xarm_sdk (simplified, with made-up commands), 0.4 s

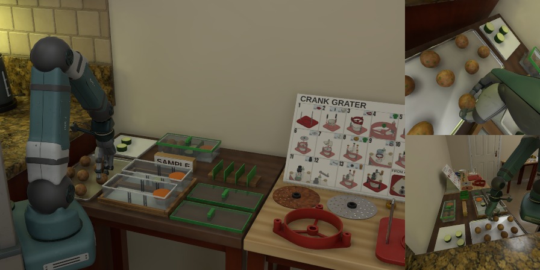R 279 301 31, -30 -33 -90, 59 68 -44, 21, tips 15 21 124, 15 71 125, 6 44 74. Base. Camera -136 -1217 797, 43 82 -38, 89 -46 -1
arm.set_servo_cartesian([278.8, 301.1, 31.1, -153.8, -0.5, 138.6])
arm.set_gripper_position(188)
arm.move_thumb(15.3, 21.2, 124.5)
arm.move_index(15.4, 71.1, 125.4)
arm.move_middle(6.2, 43.7, 74.0)
base.move(0.0, 0.0, 0.0)

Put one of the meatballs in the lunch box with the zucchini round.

arm.set_servo_cartesian([279.2, 301.2, 31.3, -153.8, -0.5, 138.6])
arm.set_gripper_position(35)
arm.move_thumb(15.3, 28.7, 123.5)
arm.move_index(15.4, 63.7, 124.4)
arm.move_middle(6.2, 43.7, 69.3)
